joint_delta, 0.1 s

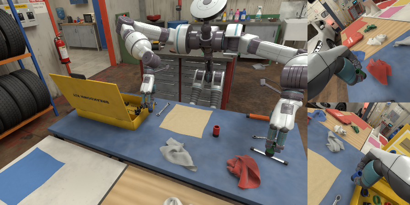R joints -31 137 55 109 68 -52 72, 788 -156 129, -1 1 -100, 100 6 -1, 18, tips 21 36 153, 30 76 154, 6 73 154. L joints 115 54 -74 75 73 -64 18, 925 437 161, 1 0 -100, -100 7 -1, 20, tips 22 -37 153, 30 -76 155, 5 -79 155. Torso joints 387. Base. Camera 1564 293 668, -76 -41 -51, -44 89 -7

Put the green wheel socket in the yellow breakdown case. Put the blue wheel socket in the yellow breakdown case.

R517486500501522497474485t501513497i500491497m500497499 L501498499543493486526485t501487497i499508498m501506497 B500500500
